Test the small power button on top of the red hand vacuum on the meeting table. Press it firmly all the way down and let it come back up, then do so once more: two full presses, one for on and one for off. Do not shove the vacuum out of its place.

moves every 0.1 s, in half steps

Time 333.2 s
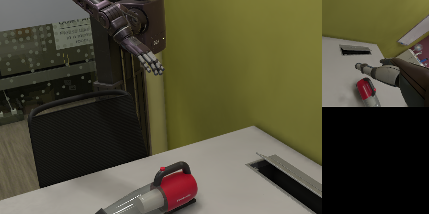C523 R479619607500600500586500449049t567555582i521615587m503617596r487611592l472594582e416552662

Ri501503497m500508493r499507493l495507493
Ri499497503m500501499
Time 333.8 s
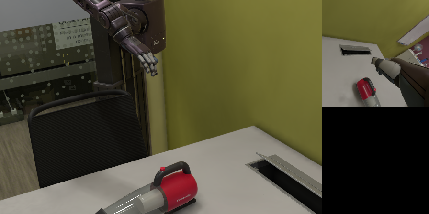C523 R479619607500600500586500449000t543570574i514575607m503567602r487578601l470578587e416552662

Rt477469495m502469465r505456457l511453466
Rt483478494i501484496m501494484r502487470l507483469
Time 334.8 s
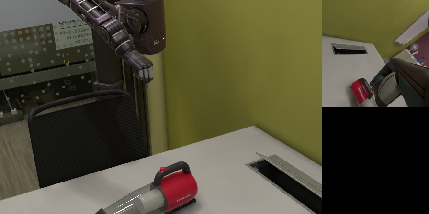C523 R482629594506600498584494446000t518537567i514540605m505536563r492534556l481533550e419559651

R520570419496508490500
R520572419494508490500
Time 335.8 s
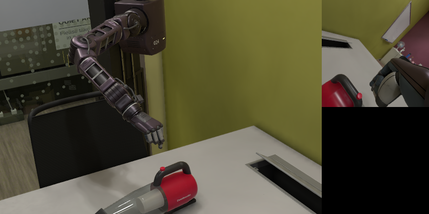C523 R490666558524597490574475437000t518537567i514540605m505536563r492534556l481533550e429608629

R506528492
R502512498
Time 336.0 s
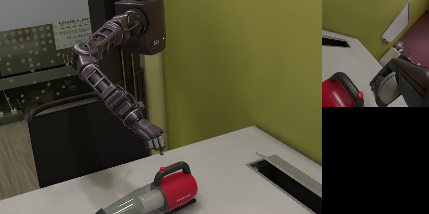C523 R491669556525596489573474437000t518537567i514540605m505536563r492534556l481533550e430612629

hold
hold
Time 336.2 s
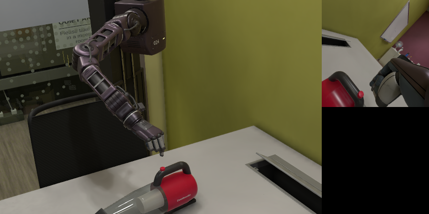C523 R491670556525596488573474437000t518537567i514540605m505536563r492534556l481533550e430612629

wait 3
R502496504
hold
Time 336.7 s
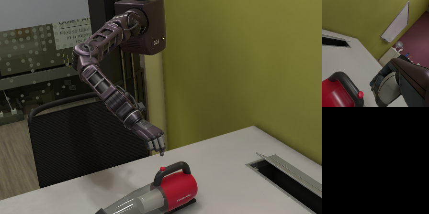C523 R491669556525596488573474437000t518537567i514540605m505536563r492534556l481533550e430612629

hold
hold
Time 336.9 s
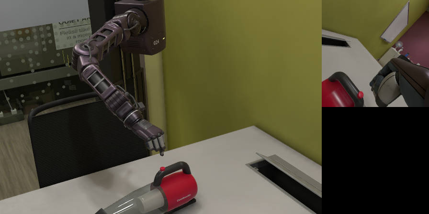C523 R491669556525596488573474437000t518537567i514540605m505536563r492534556l481533550e430612629

R500512504
R500526504
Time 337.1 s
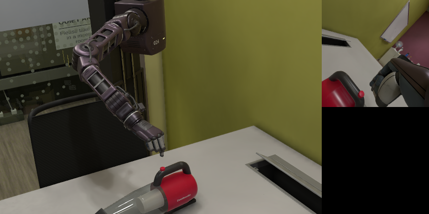C523 R491671556525596488573474437000t518537567i514540605m505536563r492534556l481533550e430612629

R500534504
R500532502
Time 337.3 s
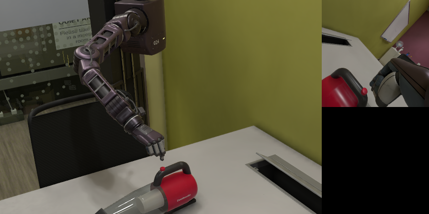C523 R491675556525596488573474437000t518537567i514540605m505536563r492534556l481533550e431615629

R500530502
R500524502
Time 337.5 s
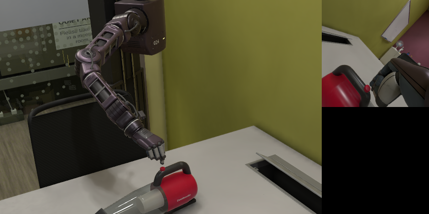C523 R491678556525596488573474437000t518537567i514540605m505536563r492534556l481533550e432617629

R500522504
R500522502
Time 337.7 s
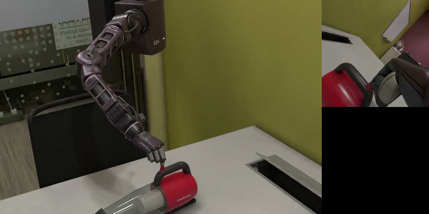C523 R491680557525596488573474437000t518537567i514540605m505536563r492534556l481533550e432619630

R500524502
R502524502
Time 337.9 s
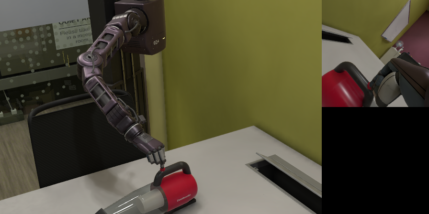C523 R491681556525596488572473437000t518537567i515540604m505536563r492534556l481533550e433621630

R500532504
R500538502
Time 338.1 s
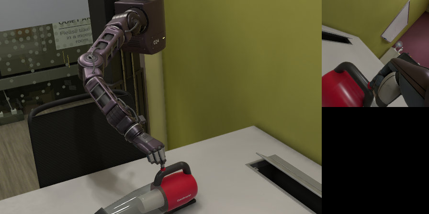C523 R491681557526596487572472437000t518537567i515540605m505536563r492534556l481533550e434622630

R500538500
hold
